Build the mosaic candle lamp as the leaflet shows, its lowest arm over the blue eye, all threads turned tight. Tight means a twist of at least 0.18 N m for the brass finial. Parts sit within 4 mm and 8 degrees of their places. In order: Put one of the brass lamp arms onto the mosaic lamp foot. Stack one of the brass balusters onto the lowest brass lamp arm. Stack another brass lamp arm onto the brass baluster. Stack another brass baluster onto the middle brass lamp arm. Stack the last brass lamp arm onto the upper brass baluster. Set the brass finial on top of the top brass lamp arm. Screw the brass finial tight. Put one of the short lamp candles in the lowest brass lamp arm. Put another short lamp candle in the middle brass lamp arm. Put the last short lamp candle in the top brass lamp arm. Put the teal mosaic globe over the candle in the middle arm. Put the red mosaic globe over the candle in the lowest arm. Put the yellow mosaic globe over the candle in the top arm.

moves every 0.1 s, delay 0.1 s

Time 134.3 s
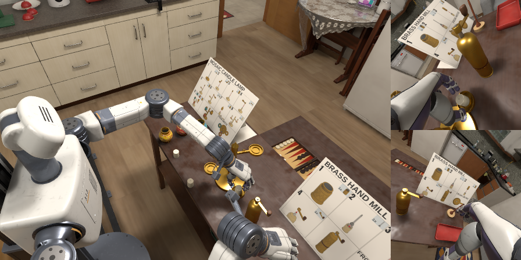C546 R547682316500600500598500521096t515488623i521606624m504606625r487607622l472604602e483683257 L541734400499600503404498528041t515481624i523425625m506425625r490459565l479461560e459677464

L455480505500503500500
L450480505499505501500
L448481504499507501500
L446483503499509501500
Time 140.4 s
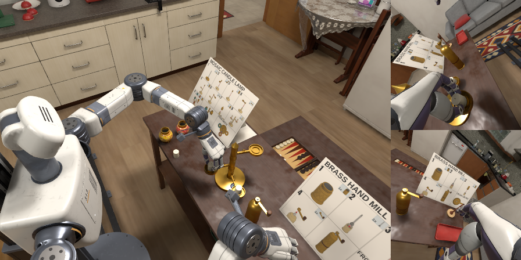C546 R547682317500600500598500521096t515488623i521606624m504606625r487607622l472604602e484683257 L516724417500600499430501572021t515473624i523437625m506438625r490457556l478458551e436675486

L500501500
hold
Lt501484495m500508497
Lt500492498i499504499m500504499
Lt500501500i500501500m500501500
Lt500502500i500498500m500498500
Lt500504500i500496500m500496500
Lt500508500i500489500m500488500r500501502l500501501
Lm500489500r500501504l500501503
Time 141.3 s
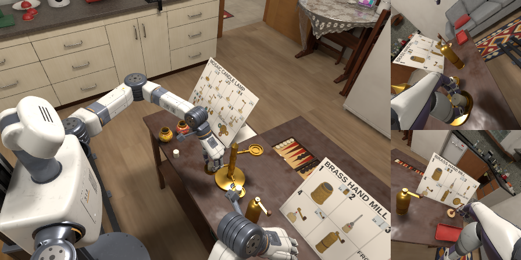C546 R547682317500600500598500521096t515488623i521606624m504606625r487607622l472604602e484683257 L516725417500600499430501572027t515476624i523433625m506434625r490458556l478458551e436676486

Lt500504500i500494500m500493500l500501503
Lr500501506l501502505
Lt500499500l500500503
Lr500501505l500500503
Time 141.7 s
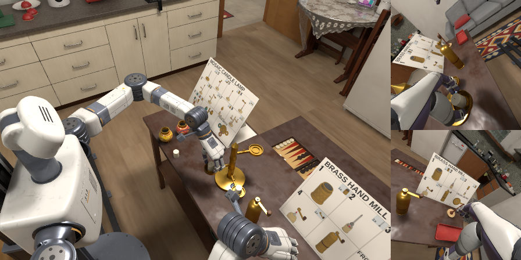C546 R547682317500600500598500521096t515488623i521606624m504606625r487607622l472604602e484683257 L516725417500600499430501572041t515482624i523425625m506425625r490459562l479460556e436676486

L500494500r500500502l500500502
L499484501r500500502
L497474503
L493469507l501500501e493486504
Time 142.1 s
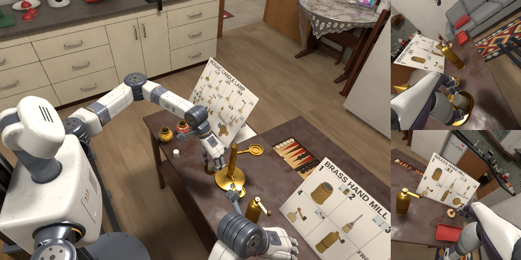C546 R547682317500600500598500521096t515488623i521606624m504606625r487607622l472604602e484683257 L516722417500600499430501572041t515481624i523425625m506425625r490460565l478460558e436675486

L486466514e484485509
L477467524e473486514
L468474533
L462485539501500500500
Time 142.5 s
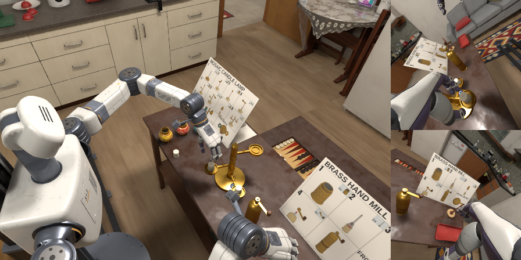C546 R547683316500600500598500521096t515488623i521606624m504606625r487607622l472604602e483683257 L511709422501600499430501572040t515481624i523425625m506425625r490460566l479460559e430669490

L459497542
L459509542
L460521540
L464530536
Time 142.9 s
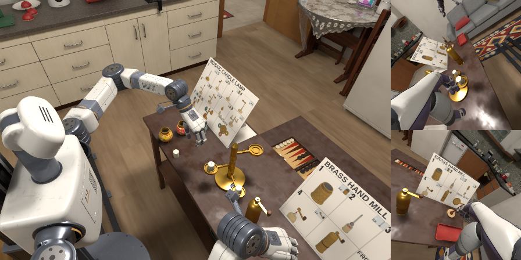C546 R547682317500600500598500521096t515488623i521606624m504606625r487607622l472604602e484683257 L496707438501600500430501571040t515481624i523425625m506425625r490460566l479460559e410671497

L467538532
L471544528
L475547523
L480547519
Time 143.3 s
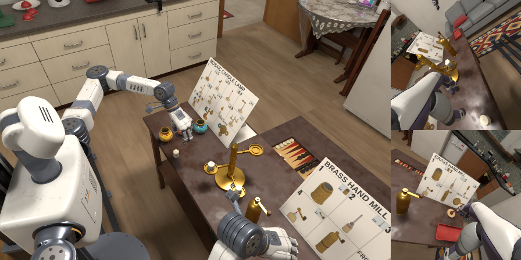C546 R547682317500600500598500521096t515488623i521606624m504606625r487607622l472604602e484683257 L481723453501600500430501572040t515481624i523425625m506425625r490460566l479460559e388675500

L486542513
L492535507
L497525502
hold
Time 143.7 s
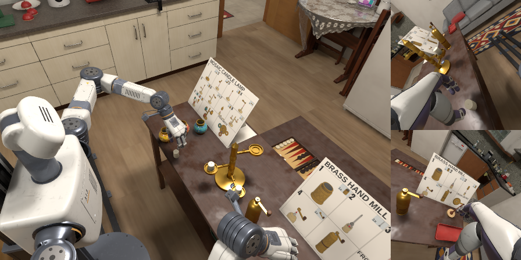C546 R547682317500600500598500521096t515488623i521606624m504606625r487607622l472604602e484683257 L476739457501600500430501572040t515481624i523425625m506425625r490460566l479460559e384677500

L500503500
hold
hold
L500509501
L500517501
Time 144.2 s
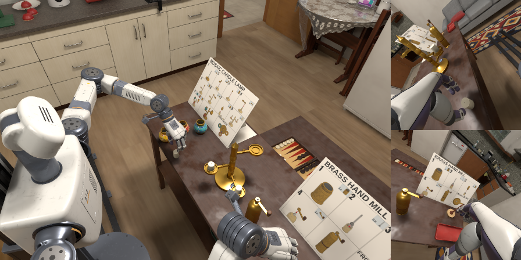C546 R547682317500600500598500521096t515488623i521606624m504606625r487607622l472604602e484683257 L476740457501600500430501572040t515481624i523425625m506425625r490460566l479460559e384677500

L499523500501500501500
L499523500t500495500i500505500m500505500
L500521500
L500518500i500505500m500505500
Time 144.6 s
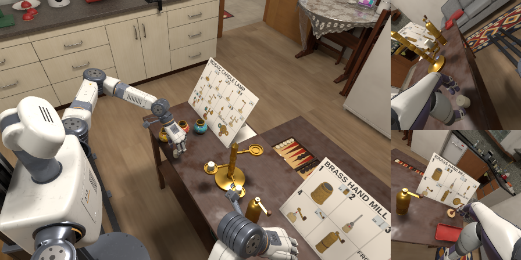C546 R547682317500600500598500521096t515488623i521606624m504606625r487607622l472604602e484683257 L476749458500600501430499572036t515479624i523428625m506428625r490460566l479460559e386679500

L500511500t500496500i500505500m500505500
Lt500496500i500505500m500505500
Lt500496500i500505500m500505500
Lt500496500i500505500m500505500
